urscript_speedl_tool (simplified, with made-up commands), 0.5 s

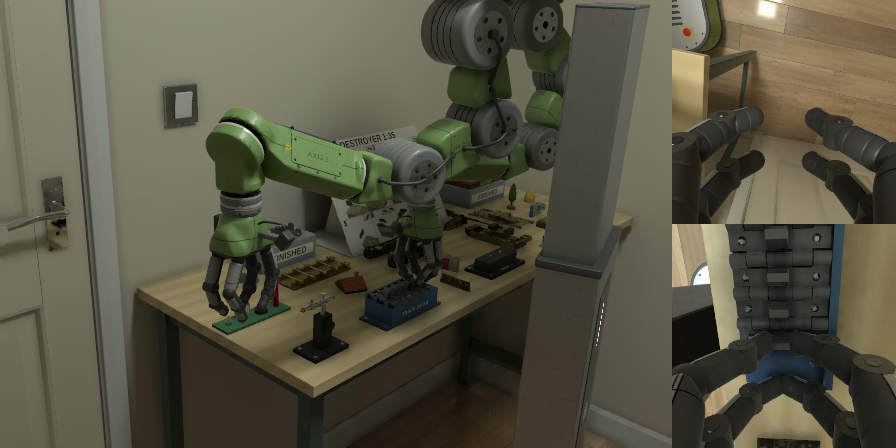R 196 593 1388, 2 100 -8, -72 7 69, 6, tips 18 -13 146, 18 9 146, -18 4 146, -18 -6 146. L -126 467 966, 0 100 0, -55 0 -83, 29, tips 18 22 146, 18 -23 147, -18 -22 146, -18 22 146. Base. Camera 658, 1 33 95, 100 -3 0

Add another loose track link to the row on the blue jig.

right: speedl(in_tool([0.001, 0.000, -0.002, 0.00, 0.00, 0.00]), a=5)
right: rq_move(240)
right: set_thumb([0.000, -0.034, 0.015])
right: set_index([0.000, 0.047, 0.023])
right: set_middle([0.000, 0.051, 0.029])
right: set_ring([0.000, -0.049, 0.026])
left: speedl(in_tool([-0.096, -0.107, 0.020, 0.00, 0.00, -0.57]), a=5)
left: rq_move(196)
left: set_thumb([0.000, 0.000, 0.000])
left: set_index([0.000, 0.000, 0.000])
left: set_middle([0.000, 0.000, 0.000])
left: set_ring([0.000, 0.000, 0.000])
set_base([0.000, 0.000, 0.000])
